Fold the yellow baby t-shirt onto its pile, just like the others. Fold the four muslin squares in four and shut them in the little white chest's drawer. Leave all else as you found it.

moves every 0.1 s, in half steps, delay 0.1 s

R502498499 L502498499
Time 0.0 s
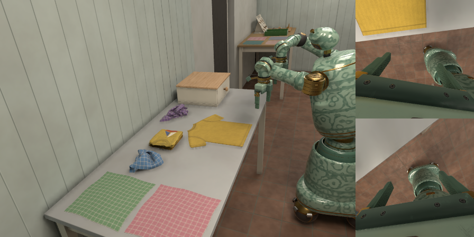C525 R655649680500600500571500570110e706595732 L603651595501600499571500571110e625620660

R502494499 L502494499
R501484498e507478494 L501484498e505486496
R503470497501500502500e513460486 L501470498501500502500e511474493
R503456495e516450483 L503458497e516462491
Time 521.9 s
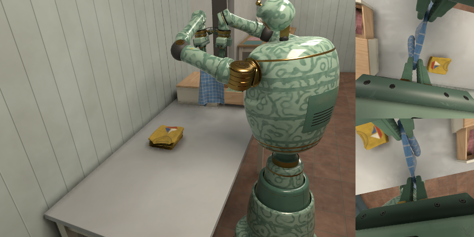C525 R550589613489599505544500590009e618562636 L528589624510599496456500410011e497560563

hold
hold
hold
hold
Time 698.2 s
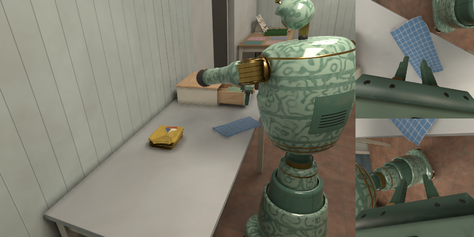C525 R634669616466585458509547588038e718631607 L586657618490599503477500403029e526602587

R493496498486510510500 L505490505499512496500
R493496498486508510500 L504490505499510496500
R493496498486508510500 L504492505498510499500
R494496500486510508503 L504492505498512499500
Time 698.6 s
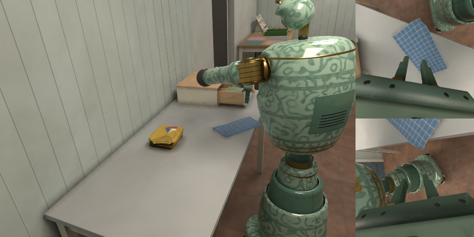C525 R633668616457577453511557582038e719632605 L587655620493600503468500405029e526602588

R493496498486510508500 L504490507499512498500e504506501
R493496498486510510504 L504490507499512498500
R493496498486510510500 L505492505498512499500
R496498499486508510500 L504492505498512499500
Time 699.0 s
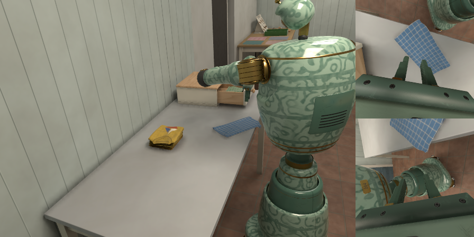C525 R631667615447567448513567574042e720633603 L588653621494600501459499409029e527603588

R496498499486508510500 L504490507498512499500
R494496500484510511503 L505490509498512499503
R492496500481514513500 L505488511495516497500
R489496499476516517500 L506486513495522497500
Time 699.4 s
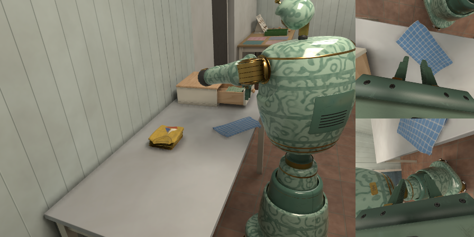C525 R630667615440558445512574566045e721636600 L589652623495600500452498413033e528602589

R489498499474518518500 L506486515495524497500
R490498501472518518503 L506486515495524497500
R490498503474518518500 L506486515495522497500
R490500503474516518500 L506486515495520497500
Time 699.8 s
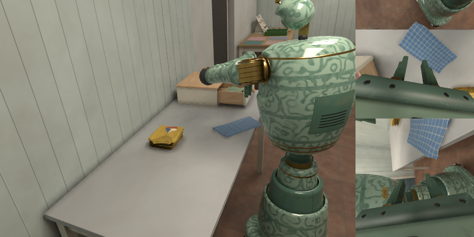C525 R628667616425536445508588547048e720639595 L590648626497600496436495424032e531601591

R490500501476516517500 L504486515495520497500
R490500503476516517503 L504488515495522497500
R492502502477516515500 L504488514495520497500
R492502502477516515500 L504490514496518499503
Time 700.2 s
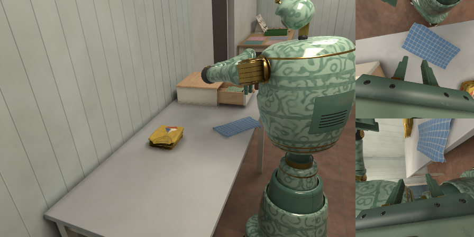C525 R626667616416519449502595531051e719643590 L591646629499600492426494433032e533600593

R494502502479514514500 L504490514498518499500
R494502502481512513503 L504492514497518497500
R495504504481512513500 L504492514497516497500
R493504504482512511500 L503492512496514499500
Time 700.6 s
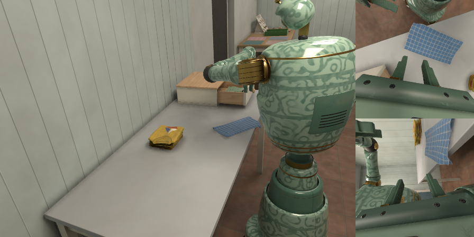C525 R624668617410501457493599515054e716647586 L592644633500599489417494445035e536600594

R495504504484512511500e485518475 L503492512498514499500
R497502503486510510500 L503494510498512499500
R498502499491506506500e487514481 L502496506498508499500
L501498502
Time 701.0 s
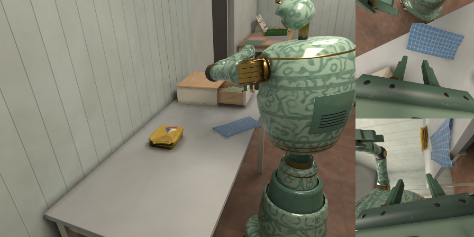C525 R623668618407491463488599507054e713650581 L592643635499599487413493451035e538599596

hold
R500498500
R500500500
R500508500498500501500e498510501 L500510500e497502503
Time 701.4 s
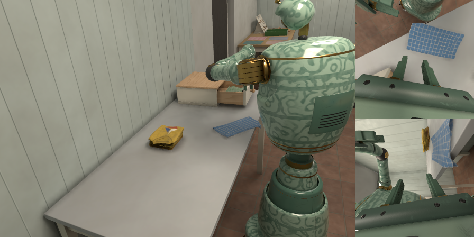C525 R623669618407491464487599506054e713650581 L593643635499599487412493452035e538599596

R500524500e500526500 L500526500e489504507
R500540500e500540500 L500542500e485512512
R500552500e500546500 L498552501e485520512
R499554498e499546502 L499552498e487526512
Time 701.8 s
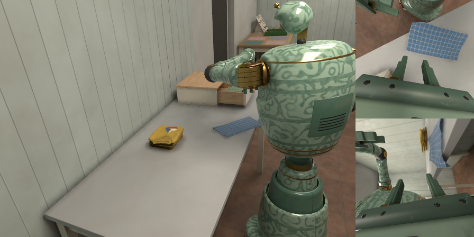C525 R623678618407490464487599505054e713657581 L592653635499599487412493452035e536602598

R499548498e501544502 L499548498e489528513
R500540500e505542503 L499540498e491528513
R500540500499500498500e505542503 L499540498e491530513
R500540500e505542503 L500538500e491526513
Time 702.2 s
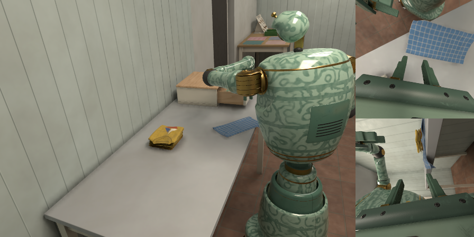C525 R623686618407490464488599505054e713666582 L592661635499599488412493452035e534608600

R499538498500500500500e507542502 L499538498e492524515
R502528499e511540503 L499528498e490518515
R500512500502500501500e511526503 Le493504512
L501500498
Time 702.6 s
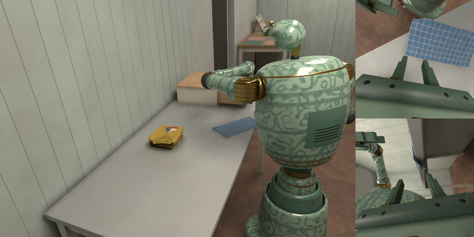C525 R623692618407490464488599506054e715674582 L592667635499599488413494452035e532612603

hold
hold
R499500498
hold
